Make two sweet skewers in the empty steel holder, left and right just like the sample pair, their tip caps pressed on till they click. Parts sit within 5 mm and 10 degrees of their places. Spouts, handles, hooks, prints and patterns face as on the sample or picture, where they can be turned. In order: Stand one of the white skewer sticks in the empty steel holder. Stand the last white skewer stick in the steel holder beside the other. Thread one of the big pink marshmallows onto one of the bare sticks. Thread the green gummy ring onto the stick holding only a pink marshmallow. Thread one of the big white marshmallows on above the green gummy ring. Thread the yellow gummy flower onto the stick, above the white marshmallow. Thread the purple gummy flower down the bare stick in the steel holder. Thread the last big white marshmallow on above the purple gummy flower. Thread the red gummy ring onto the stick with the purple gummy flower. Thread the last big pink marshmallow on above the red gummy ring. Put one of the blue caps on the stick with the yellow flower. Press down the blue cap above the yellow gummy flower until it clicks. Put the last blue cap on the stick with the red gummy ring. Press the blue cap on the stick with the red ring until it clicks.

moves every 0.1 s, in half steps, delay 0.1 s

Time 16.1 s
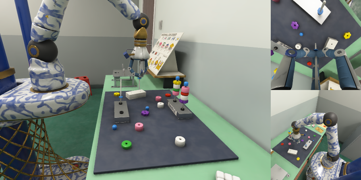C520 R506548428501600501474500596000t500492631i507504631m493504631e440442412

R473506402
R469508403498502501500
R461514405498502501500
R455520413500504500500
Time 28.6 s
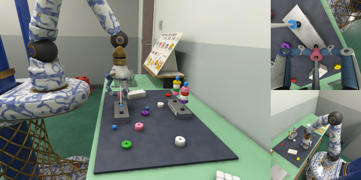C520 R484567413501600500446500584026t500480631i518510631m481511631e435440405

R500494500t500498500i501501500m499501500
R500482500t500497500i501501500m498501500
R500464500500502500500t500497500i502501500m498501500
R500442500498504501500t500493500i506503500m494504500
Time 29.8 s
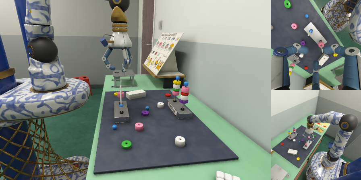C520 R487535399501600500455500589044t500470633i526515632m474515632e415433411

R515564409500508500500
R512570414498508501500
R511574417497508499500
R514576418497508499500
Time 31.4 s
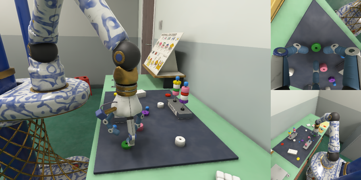C520 R496575348500600500469500595044t500470633i526515632m474515632e444456376

R501544502
R502544499
R500532500
R498518501
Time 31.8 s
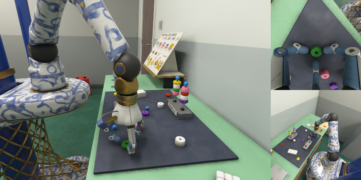C520 R496583348500600500469500595044t500470633i526515632m474515632e447459374

hold
hold
hold
R500502500t500503500i496498500m505497500
Rt500509500i491495500m510494500
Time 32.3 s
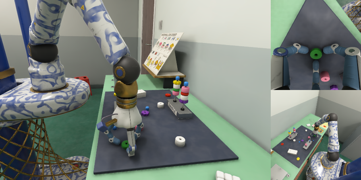C520 R496584348501600500469501595044t500470633i526515632m474515633e448460373

R500502500t500511500i490495500m510494500
Rt500502499i499500499m501499499
Rt500501498i498499498m502499497
Rt500503497i495497496m505497495
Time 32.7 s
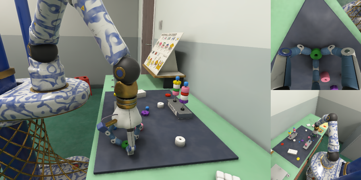C520 R496585348501600500469501595030t500477632i520512632m481511633e448461373

hold
R500498500t500504499i495497498m505498498
R500488500
R501476502t500504499i495497498
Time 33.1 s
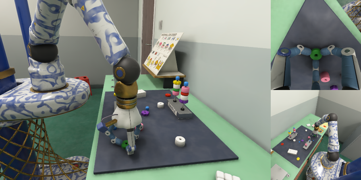C520 R496584348500600500469501595027t500478631i519511631m482510631e448461373

R499458509500498500500t500504498i494497497m505497498
R496440520500496500500
R495426537500492500500
R493418551500490500500m505498498
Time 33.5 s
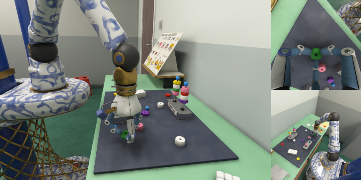C520 R495574351501600499467501595026t500479632i519511632m482510631e444455376

R492418561503490501500
R490422568503492501500
R490428575501492502500
R490432579501490502500
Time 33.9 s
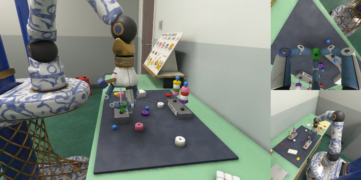C520 R493557365501600499461501592026t500479632i519511632m482510631e435444387

R489438583503490501500
R487442584503492501500
R489448590501490502500
R488456594500490500500
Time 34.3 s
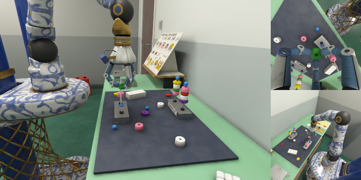C520 R490543383501600499455501589026t500479632i519511632m482510631e425437400

R487466597502492499500
R486476599503492501500
R489490590503492501500
R491502576503492501500
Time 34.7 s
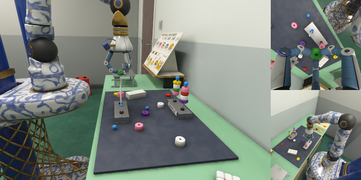C520 R487537404501600499449501586026t500479632i519511632m482510631e417434410

R492510555
R496510535502496499500t500502499i496498498m503500500
R499506517
hold
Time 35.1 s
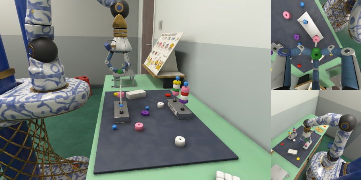C520 R485539415501600500446501584027t500479632i519511632m482510632e415433412

Rm503499499
hold
R499502498
R501514496
R501528491
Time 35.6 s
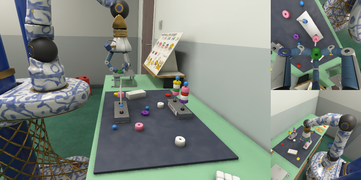C520 R485539415501600501446500584027t500479632i519511632m482510632e416433412

R502530493
R501526496
R497526499
R500528500
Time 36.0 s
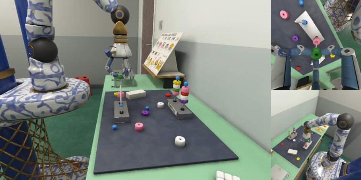C520 R485545413501600501446500584027t500479632i519511632m482510632e419434410

R501518502
hold
Rt500503498i495497497m504499498
Rm505498498
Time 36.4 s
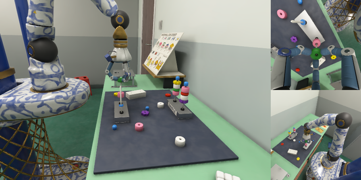C520 R485549413501600501446500584027t500479632i519511632m482510632e422435409

R499506498t500504498i494497497
R497524499m505498497
R498546501
R496558501
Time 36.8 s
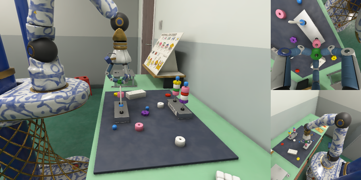C520 R485552413501600500446500584026t500479631i519511632m482510631e423435409

R496558499
R496544499
R500526500
R500512500
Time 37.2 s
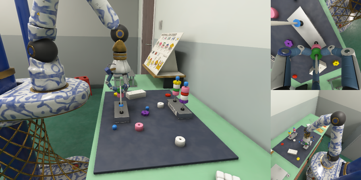C520 R484562413501600501446500584026t500479631i519511631m482510631e430438406

hold
hold
hold
hold
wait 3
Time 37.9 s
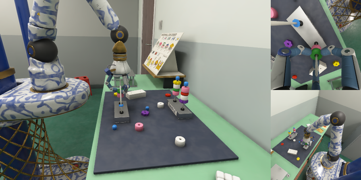C520 R484562413501600500446500584026t500479631i519512631m482510631e431438406

hold
hold
hold
Rt500502499i497498498m503499499
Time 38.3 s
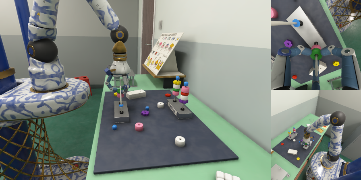C520 R484562413501600500446500584026t500479631i519512631m482510631e431438406

R500502500t500501500i499500500m501500500
R500500500t500499500i501500500m499500500
R500494500t500498500i501501500m499501500
R500482500t500497500i502501500m498501500
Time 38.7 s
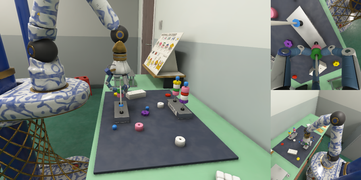C520 R484562413501600500446500584028t500478631i519512631m481511631e431438406

R500466500t500496500i503502500m497502500
R500446500t500493501i506503501m494504501
R502426499t500494501m494503501
R506412500i504502501m496503501
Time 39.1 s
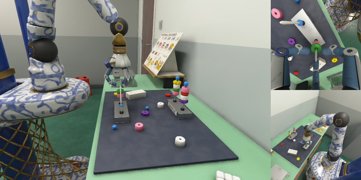C520 R485553413501600500446500584038t500472632i523514631m477513632e425436408

R518408503i502501501
R546430506499500503500m499501501
R572462508
R583510511m499500500
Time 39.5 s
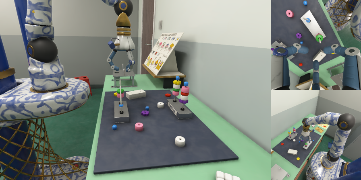C520 R491536415501600500446501584044t500470632i526515632m474515633e418434411

R581548512
R578568513
R575574512
R571578511501500497500
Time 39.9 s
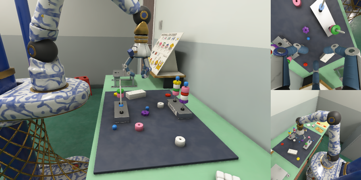C520 R508546417499600500446500584045t500470632i526515632m473515632e437441405

R566582510
R566582510
R566580510
R560572510
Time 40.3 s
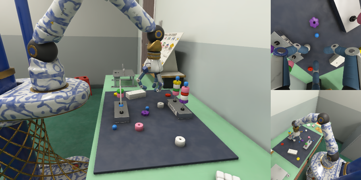C520 R523563420499600500446499584045t500470632i526515632m473515632e455453403

R551560509
R540542506
R528526503
R515512501
